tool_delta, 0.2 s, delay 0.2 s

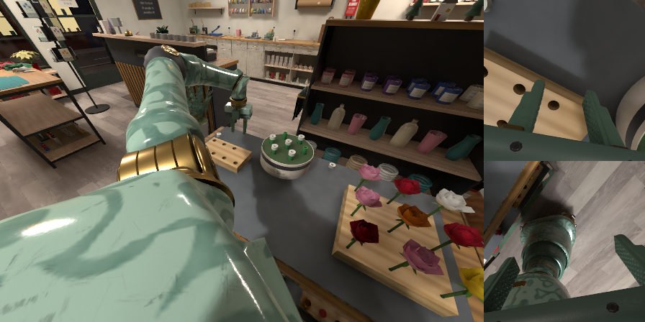R 336 209 -184, 0 100 0, 34 0 -94, 110. L -14 402 650, 0 100 0, 96 0 -27, 45. Base. Head 70 43. Camera 511, 0 68 74, 100 0 0

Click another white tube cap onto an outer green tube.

R500500500500500500500 L546409525502529495500 B500500500 E500500
